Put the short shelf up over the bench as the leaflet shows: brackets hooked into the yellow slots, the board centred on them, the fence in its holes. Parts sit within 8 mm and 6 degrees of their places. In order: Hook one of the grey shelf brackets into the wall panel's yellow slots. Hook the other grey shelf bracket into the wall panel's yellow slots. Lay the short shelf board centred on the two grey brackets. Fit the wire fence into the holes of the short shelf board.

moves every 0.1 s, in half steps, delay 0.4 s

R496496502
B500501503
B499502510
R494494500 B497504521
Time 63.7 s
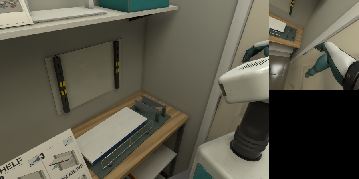C532 R639579442500600500458500591096t515488623i521606624m504606625r487607622l472604602e685583372

B495507531
B494509541
B493510550
B492512557
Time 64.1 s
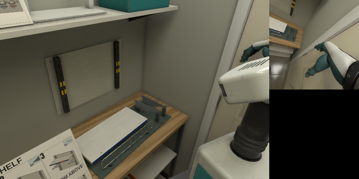C532 R635579444500600500455500589096t515488623i521606624m504606625r487607622l472604602e683583375

B490514564
B489515570
B489515575
B488516579
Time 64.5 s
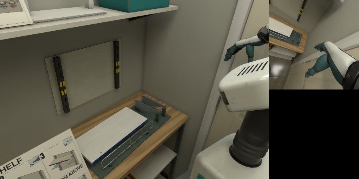C532 R615579447500600500442500582096t515488623i521606624m504606625r487607622l472604602e672583386

B488516579
B488516580
B488516579
B489516577
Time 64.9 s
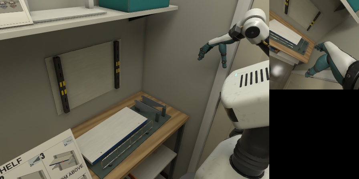C532 R583579447500600500426500567096t515488623i521606624m504606625r487607622l472604602e653583400

B490515572
B490514568
B491513561
B492512554
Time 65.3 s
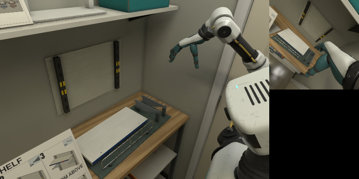C532 R551579440500600500412500548096t515488623i521606624m504606625r487607622l472604602e629583410

B493510544
B495507536
B497505526
B498503515
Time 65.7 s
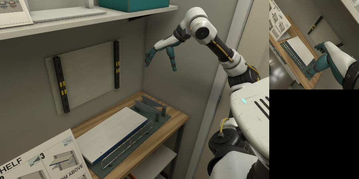C532 R526579428500600500405500530096t515488623i521606624m504606625r487607622l472604602e609583414

hold
hold
B500500500
R498488496e496498502
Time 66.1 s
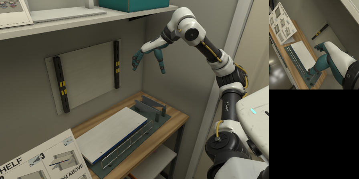C532 R517579422500600500403500522096t515488623i521606624m504606625r487607622l472604602e600583415

R496474496e498484502
R496458496e500466502
R496444496e513436491
R496434498e523410477
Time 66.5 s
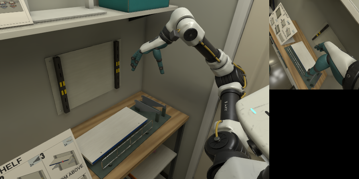C532 R517578422500600500402500522096t515488623i521606624m504606625r487607622l472604602e600583414

R496440498e513426487
R496450498e498458502
R494456498e496468508
R492456500e498462504
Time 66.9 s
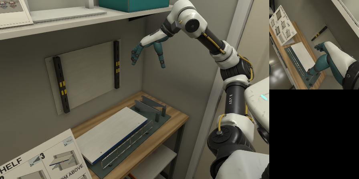C532 R517569422500600500402500522096t515488623i521606624m504606625r487607622l472604602e604568411

R494462500e489480515
R494474498e474516530
Re478524525
hold
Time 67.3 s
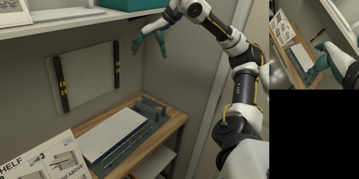C532 R517559422500600500402500522096t515488623i521606624m504606625r487607622l472604602e605557410

hold
hold
hold
E498500
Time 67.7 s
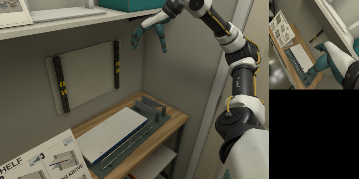C532 R516557422500600500402500522096t515488623i521606624m504606625r487607622l472604602e602558413

E483500
R496496498 E456501
E422501
E392502
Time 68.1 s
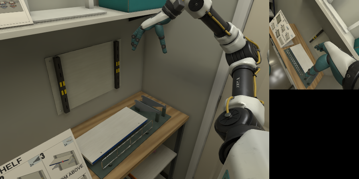C532 R517557422500600500402500522096t515488623i521606624m504606625r487607622l472604602e603558413

E368502
E355503
E353503
E363503
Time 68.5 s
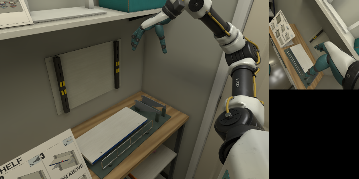C532 R516557422500600500402500522096t515488623i521606624m504606625r487607622l472604602e603558413

E384502
E413501
E448501
hold
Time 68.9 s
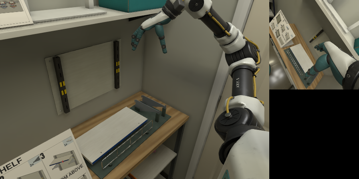C532 R517557422500600500402500522096t515488623i521606624m504606625r487607622l472604602e603558413

hold
hold
hold
hold
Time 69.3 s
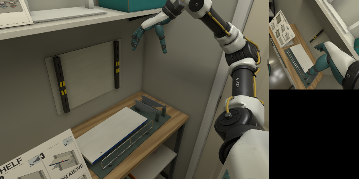C532 R517557422500600500402500522096t515488623i521606624m504606625r487607622l472604602e603558413

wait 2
R491500500498502499500
R480510506496506498500
R464528512493510497500
R447548520488516497500
R435568528485522495500
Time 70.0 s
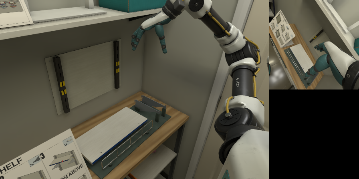C532 R516557422500600499403500523096t515488623i521606624m504606625r487607622l472604602e603558413

R424590532481526494500
R422608531479530493500
R425622525479534493500e436584521
R432632520480538491500e443592514
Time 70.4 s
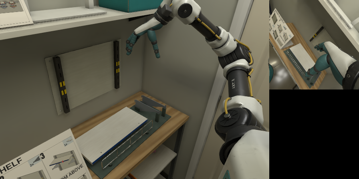C532 R508567426502600491406504533096t515488623i521606624m504606625r487607622l472604602e595564417

R442636516480538491500e452594505
R454634510483536490500e463592499
R465628504484534491500e473584492
R478610499488530492500e481568489
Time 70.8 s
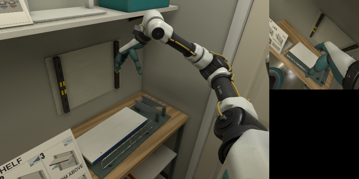C532 R493592432504597475416517552096t515488623i521606624m504606625r487607622l472604602e582581422

R488586497492524494500e490552489
R494556495495516496500
R497524497
hold
